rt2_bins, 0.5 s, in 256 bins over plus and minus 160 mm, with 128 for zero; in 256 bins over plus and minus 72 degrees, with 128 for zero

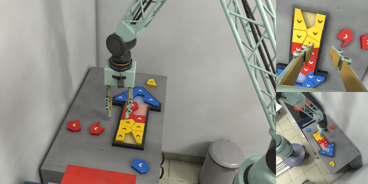R 618 -279 82, 0 -1 -100, 100 8 0, 59. Base. Camera 469 628 886, 6 -80 -60, -99 -14 8

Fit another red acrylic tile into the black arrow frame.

0 185 168 115 129 128 161 145 128 128 128
